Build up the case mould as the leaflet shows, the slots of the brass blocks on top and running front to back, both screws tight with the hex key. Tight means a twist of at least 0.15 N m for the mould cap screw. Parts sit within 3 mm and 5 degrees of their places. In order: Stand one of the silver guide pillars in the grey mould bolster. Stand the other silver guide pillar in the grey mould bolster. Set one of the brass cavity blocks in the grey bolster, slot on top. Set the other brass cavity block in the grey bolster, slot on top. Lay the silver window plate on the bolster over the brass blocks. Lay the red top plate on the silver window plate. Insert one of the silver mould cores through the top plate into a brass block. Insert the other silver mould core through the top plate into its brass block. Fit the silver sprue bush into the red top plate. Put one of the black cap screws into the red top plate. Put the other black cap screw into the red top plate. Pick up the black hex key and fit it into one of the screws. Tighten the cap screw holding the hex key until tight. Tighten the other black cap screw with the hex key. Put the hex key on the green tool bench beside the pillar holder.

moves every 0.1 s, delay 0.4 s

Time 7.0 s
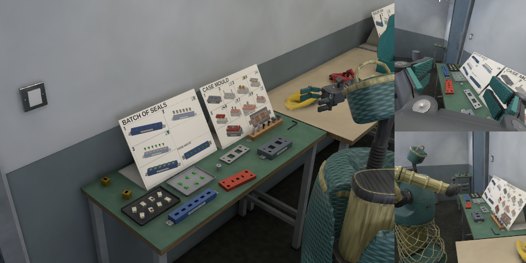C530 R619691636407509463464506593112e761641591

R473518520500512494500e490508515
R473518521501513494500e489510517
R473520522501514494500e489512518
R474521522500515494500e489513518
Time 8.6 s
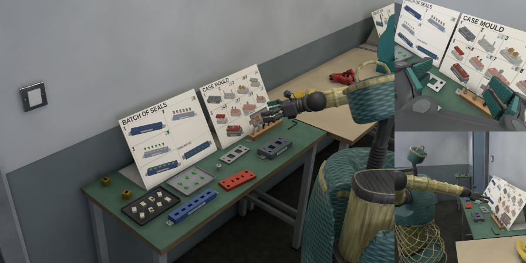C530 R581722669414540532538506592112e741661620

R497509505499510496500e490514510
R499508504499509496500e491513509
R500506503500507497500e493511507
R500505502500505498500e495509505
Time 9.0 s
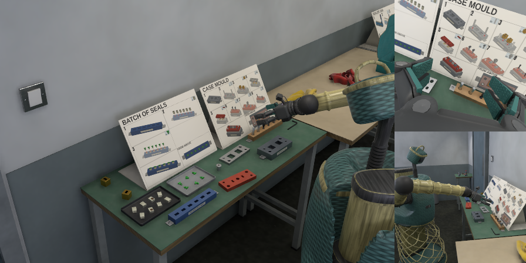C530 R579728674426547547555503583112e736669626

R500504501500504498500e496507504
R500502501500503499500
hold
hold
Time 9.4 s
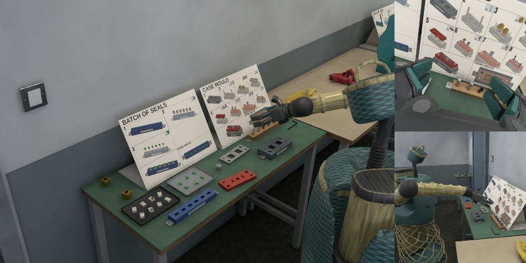C530 R578732676435552556566501575112e732675630

hold
R495501507500500500460
R491503513500500500460
R491514513500500500460
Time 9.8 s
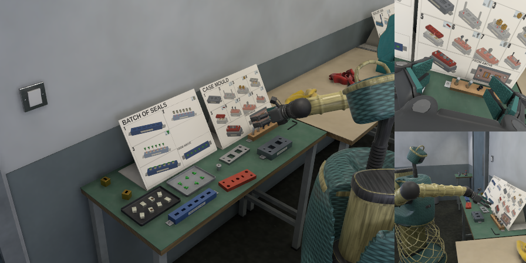C530 R578733677438553559569500572112e731677631

R494523509500500500460
R496524506500501500461
R497520503
R499511500500500500500
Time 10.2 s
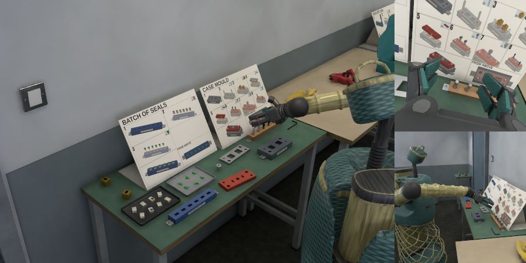C530 R576734680438553558569500573078e729677632

hold
hold
hold
R497506503
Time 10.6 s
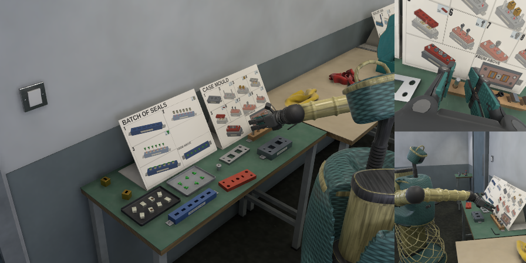C530 R574744683439553559569500572032e726684635

R494512505500500500496
R493515506
R494512505
R496508503
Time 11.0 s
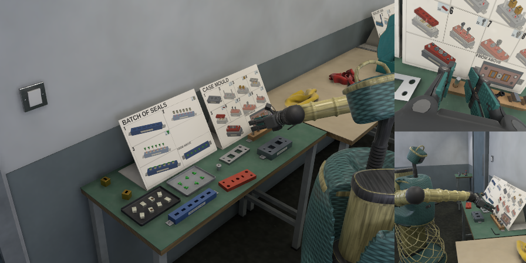C530 R574744683439553559569500572032e726685635

R498505502
hold
hold
R500499500500500500472
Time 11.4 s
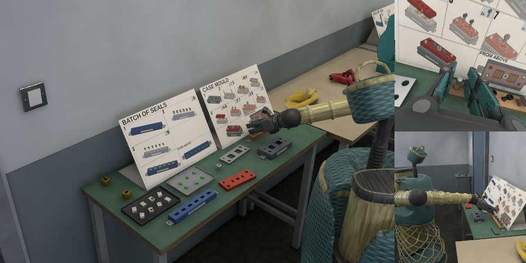C530 R572750685439553559569500572028e723689637

hold
hold
hold
hold
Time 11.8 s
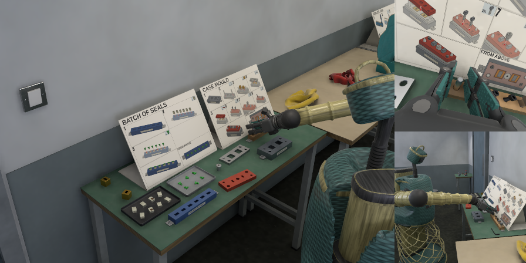C530 R572751685439553559569500572028e722690637

hold
R500494499
R500488499
R500484500
R502483499
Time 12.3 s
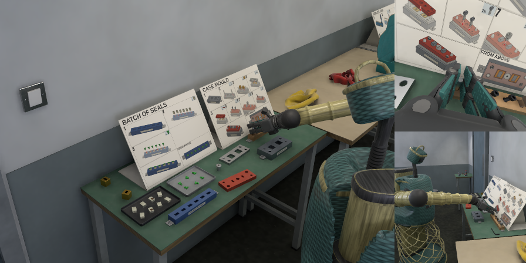C530 R572751685439553559569500572010e722690637

R513484495
R526485490
R540491485
R548496483
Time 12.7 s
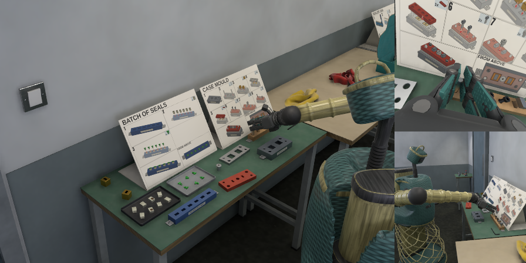C530 R572746685439553559569500572010e722686636

R546501484
R538504487
R529507490
R521507492
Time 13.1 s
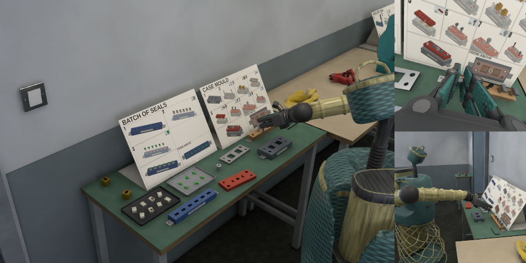C530 R585741680439553559569500572010e733682632

R511505495
hold
hold
hold
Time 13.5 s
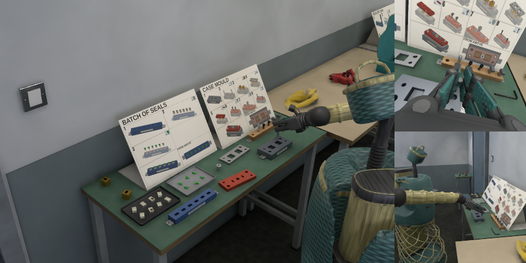C530 R600742675439553559569500572010e750683625

hold
R500502500
R500504500
R500506500
R500506499
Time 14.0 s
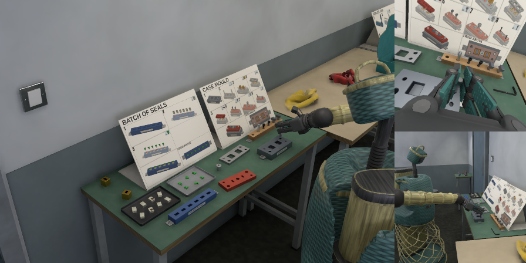C530 R602743674439553558569500572010e753684624

R500506499
R500506500
R500505500
R500505500
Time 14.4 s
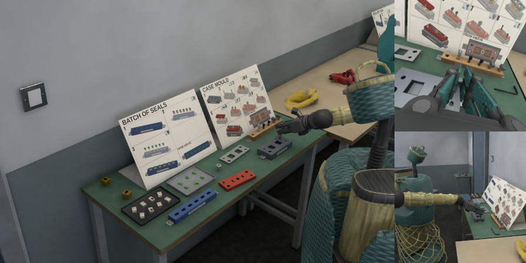C530 R602745674439553558569500572010e753685624

R500506500
R500506500
R500505500
hold
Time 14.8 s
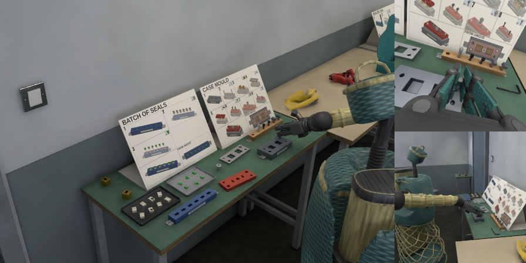C530 R602748674439553558569500572010e753687625

hold
R500501500500500500513
R500500500
hold
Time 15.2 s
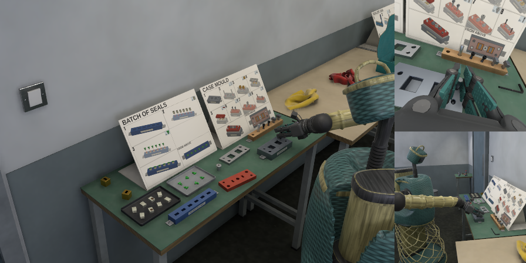C530 R602750674439553559569500572010e753689626

hold
hold
hold
hold
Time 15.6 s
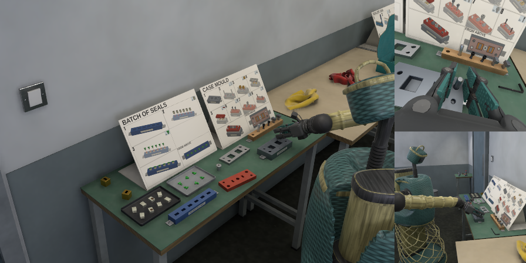C530 R602750674438553559569501572024e753689626

hold
R500492500e501496498
R500484500e500492497
R499479500
R497478501
R491483506
R483491512500500500506
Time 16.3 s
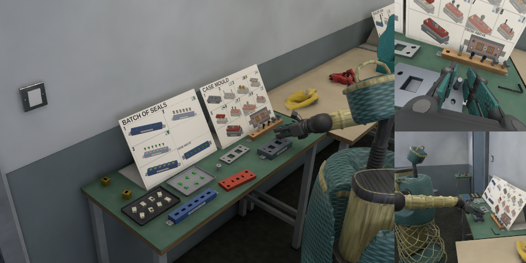C530 R602749674438553559569500572024e753688625

R472497521
R466500526500500500506
R468504524
R473507519501500500500
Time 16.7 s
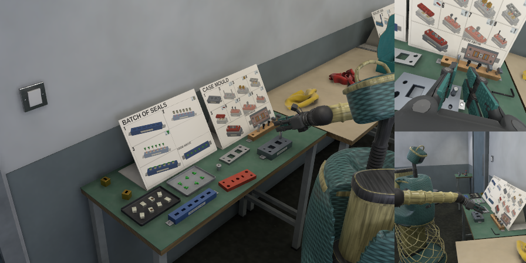C530 R601740675439553559569500572024e752682624

R481510514
R487510510
R494506505
R498502501
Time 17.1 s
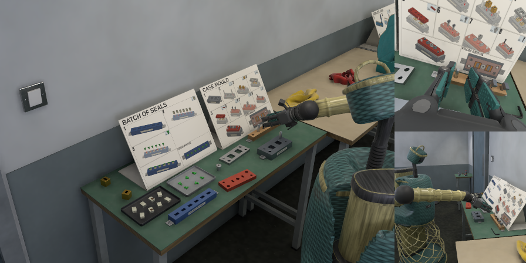C530 R588740685439553558569500572032e738681630

hold
hold
R497507502
R494513505500500500497
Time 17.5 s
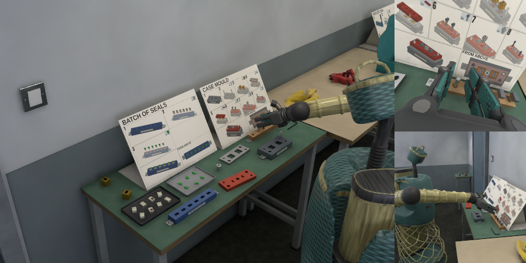C530 R582744690439553559569500572032e732684633

R494515506
R495512506
R497508503
R498505501
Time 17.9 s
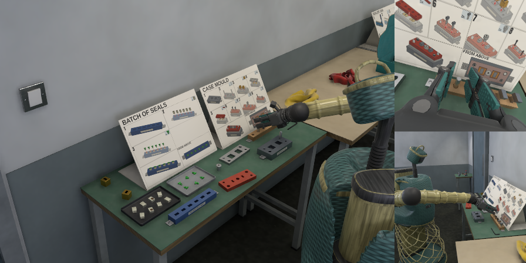C530 R581746690439553559569500572031e731685634

hold
hold
R499499500500500500472
hold
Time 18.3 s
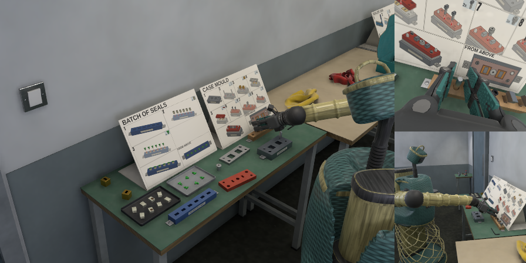C530 R579751693439553559569500572029e728689636

R500500500
hold
hold
hold
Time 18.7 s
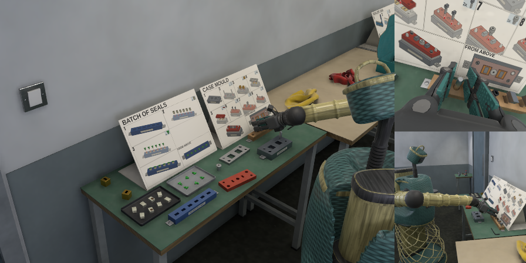C530 R579751693439553559569500572019e728690636

R500495500
R500489500
R499483499
R500482498
R501483491
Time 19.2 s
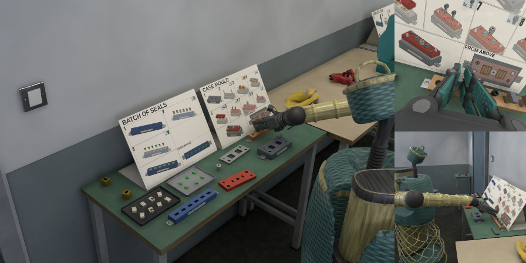C530 R579751693439553559569500572010e728690636

R503486481
R505491467
R507495458
R508499453
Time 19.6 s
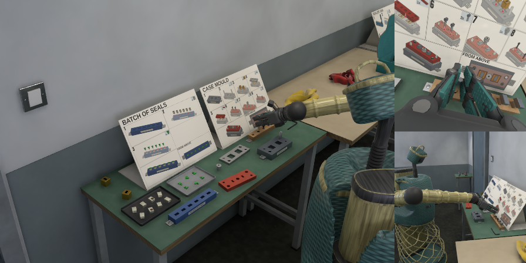C530 R579744692439553559569500572010e728685634

R507500451
R507500451
R507501452
R506503458
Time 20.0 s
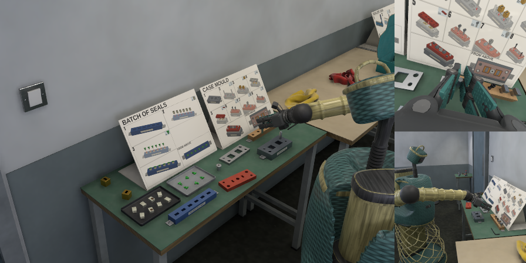C530 R582740677439552559569500572010e733682632

R504504466
R503506476e501506502
R502508484
R501506492
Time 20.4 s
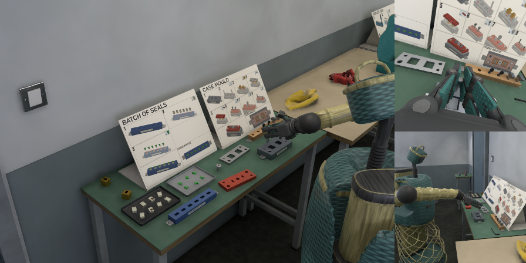C530 R585740656438552559569500572010e736681631

hold
hold
hold
hold
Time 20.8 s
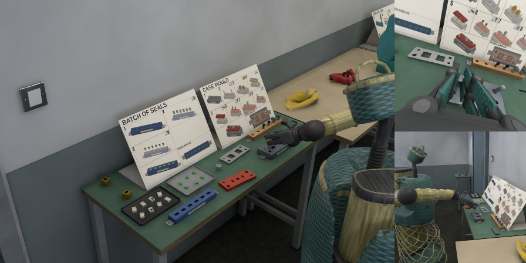C530 R586743647439553559569500572010e737683631

R500502499
R500505499
R500506500
R500506500
R500505500
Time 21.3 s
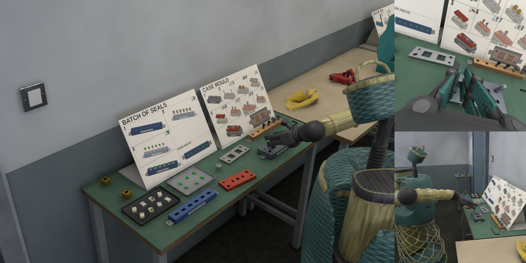C530 R586743646439553559569500572010e737683631

R500506500
R500505500
R500505499
R500505499
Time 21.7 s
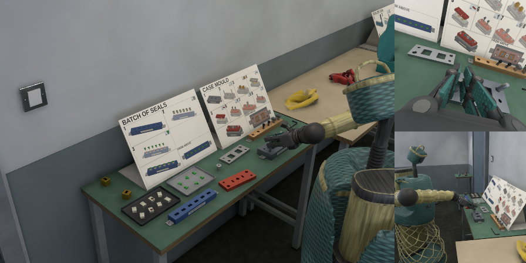C530 R586746646439553559569500572010e737685632

R500506500
R500505500
hold
hold
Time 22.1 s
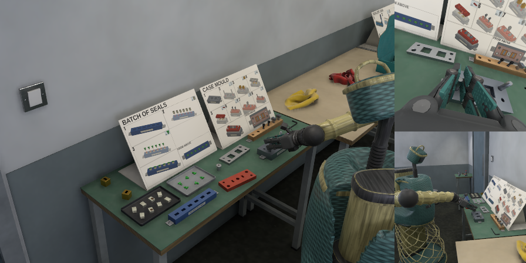C530 R586748646438552559569500572010e736687633

R500501500500500500513
R500500500
hold
hold
hold
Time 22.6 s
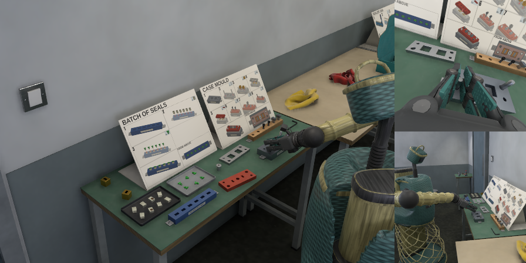C530 R586750646438552559569500572010e736689633

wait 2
R500491500
R500482500
R500475500
R499473500
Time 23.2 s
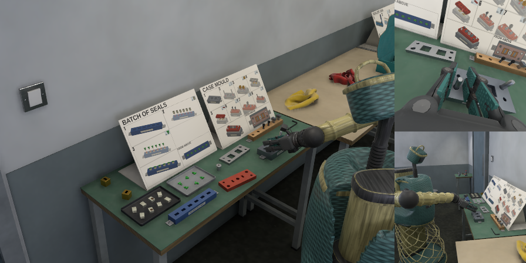C530 R586750646438552559569500572024e736689633

R499477500
R500483499
R500491500
hold
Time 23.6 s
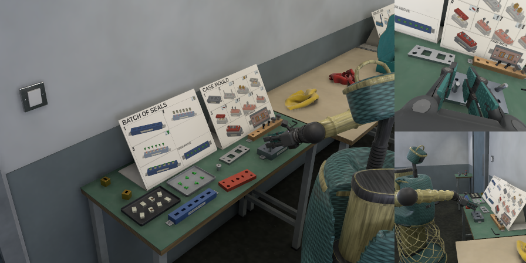C530 R586743646438552559569500572024e737683631

R500500500
hold
hold
hold
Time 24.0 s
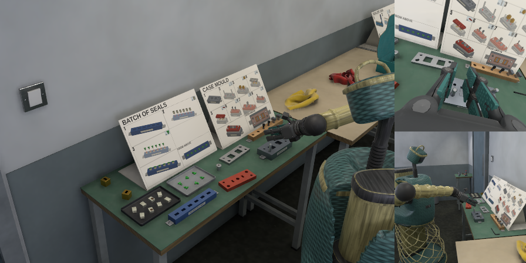C530 R586736646438552559569500572024e738677629

B500500502
B499500507
B499500516
B500500524
R498500500 B500500532
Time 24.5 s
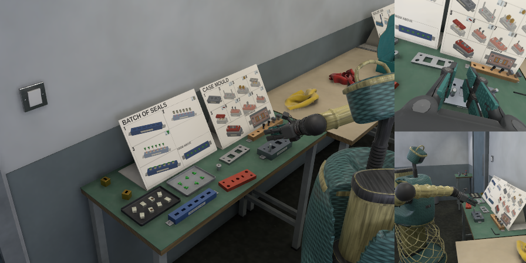C530 R586736646438552559569500572024e738677629

B499500540
B499500548
R499500499 B499500554
B499500560
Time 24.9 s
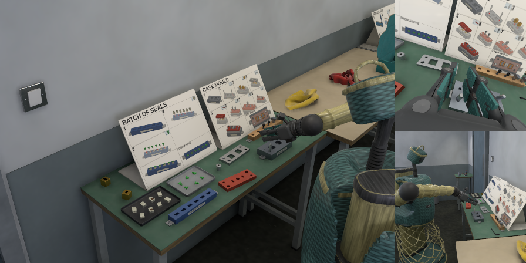C530 R580736644436552556566500575024e732678633

B498500566
B498500571
R499500499 B499500575
B499500578
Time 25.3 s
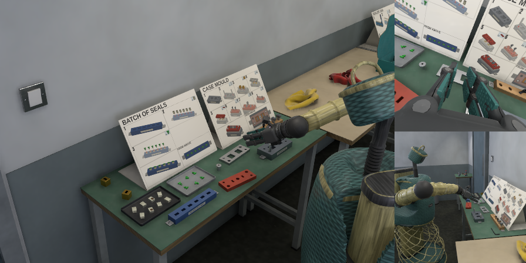C530 R560736634429552547555500584024e711677644

R499500500500499500500 B498500580
B498500581
B499500582
B499500583
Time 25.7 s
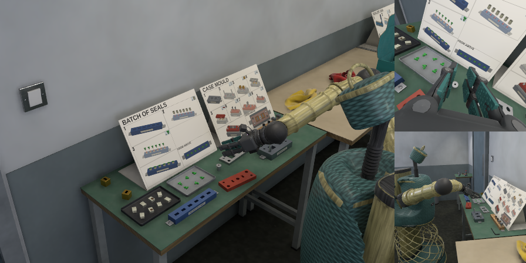C530 R532736613421552531536500593024e678677656

B498500582
B498500579
B499500576
R500500500 B499500573
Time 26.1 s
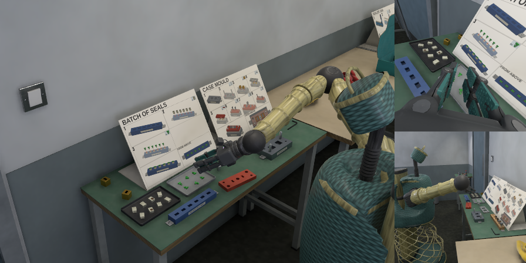C530 R507736583415553509511500599024e639677660

B498500569
B498500563
B499500557
R500500501 B500500551
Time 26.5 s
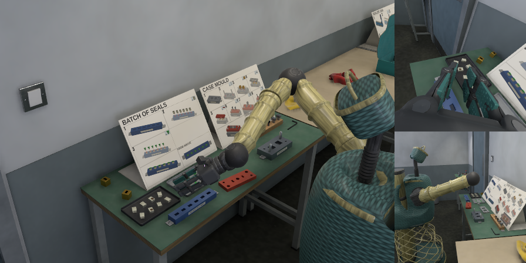C530 R490736548416553489487500599024e599677655

B499500544
B499500536
R501499501 B500500528
B500500521
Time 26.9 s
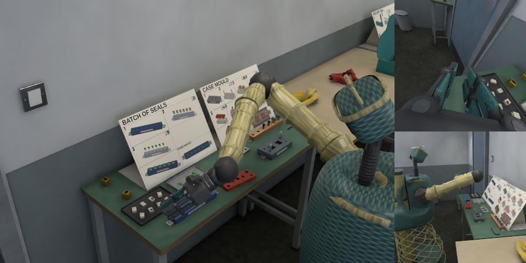C530 R483736518419553473468500595024e569677643

R500500501500501500500 B500500513
hold
hold
R500500501
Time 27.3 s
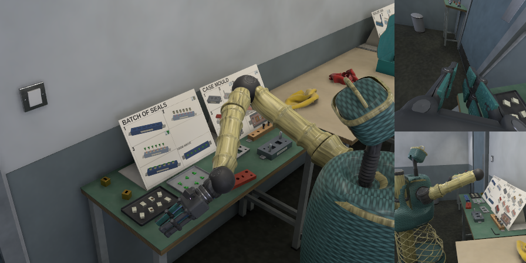C530 R481735500423553464457500590024e553677635

hold
hold
R494500510501503497503
R487500523502506493506
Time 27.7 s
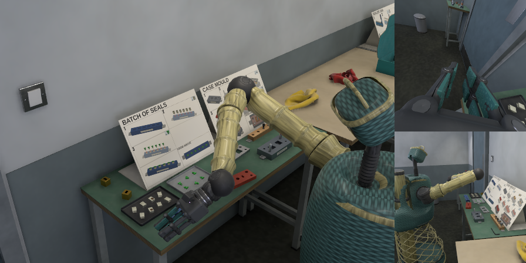C530 R481736496424553463456500590024e550677632

R479500535503508489500
R475501544504511486505
R472500548505512484500
R472500549505512483505e511485502
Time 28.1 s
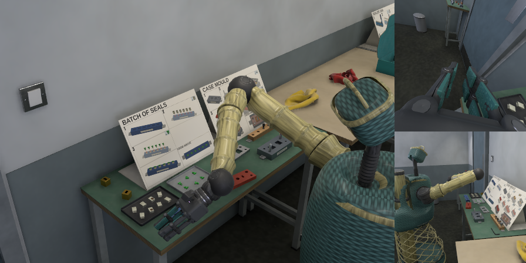C530 R480736498424554464458500591026e551676633

R473500548504513483500e506491500
R473501548504515482503e500494496
R473500546503516480500
R474501544501516478504
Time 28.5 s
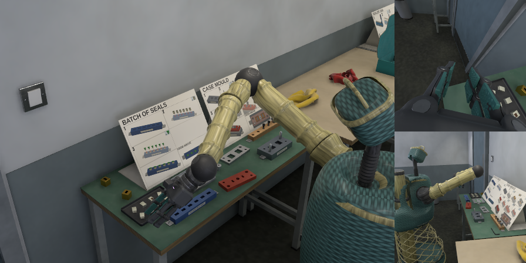C530 R470736517432570479472502596035e558668635

R476502542500517477500
R478504540500517478500
R480507535500514481500
R482511532500511485503
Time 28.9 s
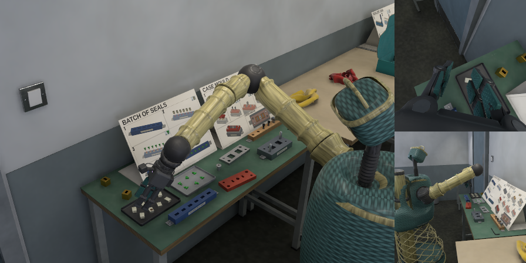C530 R458736538451587495494502600043e558666635

R483514529499509489500
R485515526499507492500
R486517524500506494500
R487519523500505495500
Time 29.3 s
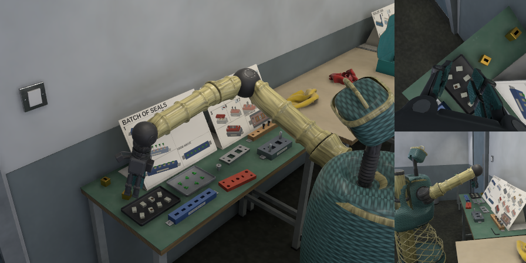C530 R448738555480598501518502598047e552669630

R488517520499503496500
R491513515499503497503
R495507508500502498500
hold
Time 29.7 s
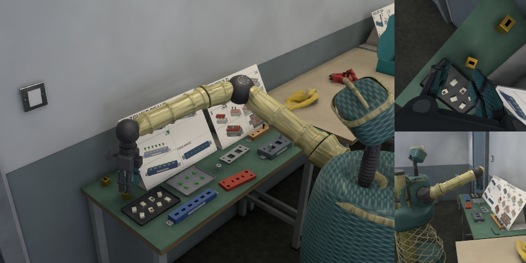C530 R442744567495600501529501596050e547675628

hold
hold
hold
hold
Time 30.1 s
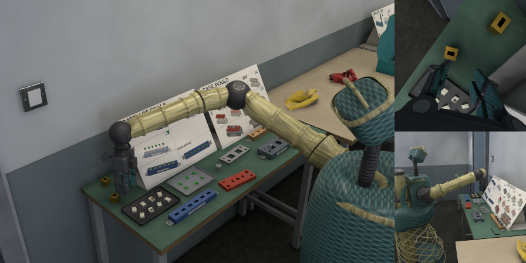C530 R438750574500600500533500594053e544680627

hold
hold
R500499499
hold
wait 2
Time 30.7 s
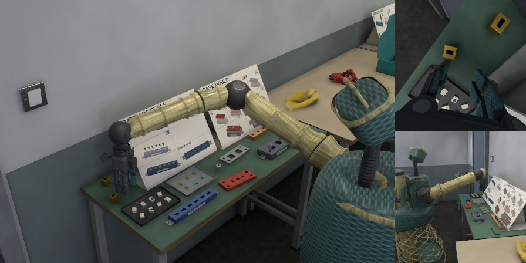C530 R438750574500600500533500594053e544680627

R493500497500499500500
R486500493500498500500
R480500490500497500500
R477500489500496500500
R480501491
R486501493500498501500
R494500497500499501500
